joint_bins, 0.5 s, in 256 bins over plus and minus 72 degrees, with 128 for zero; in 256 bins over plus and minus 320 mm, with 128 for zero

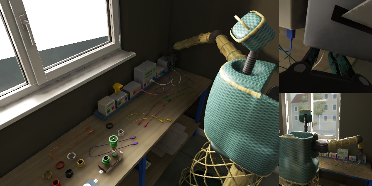R joints 104 47 36 60 -57 -60 -2, 859 -628 91, -1 -1 -100, 3 -100 1, 30. Torso joints 787. Camera -107 1064 1162, 51 -62 -59, -77 -64 1

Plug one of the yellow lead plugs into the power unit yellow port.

141 134 123 146 121 128 126 68 128
